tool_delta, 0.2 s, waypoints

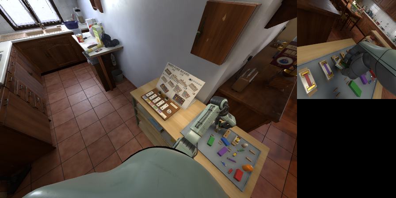R 543 696 343, 0 100 0, 93 0 -37, 22, tips 20 35 148, 30 76 150, 8 76 150, -14 51 67. Base. Camera 1614, 0 76 65, 100 0 0

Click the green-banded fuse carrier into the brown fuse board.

R504470500500500482485t503530489i498486495m499483493r500500500
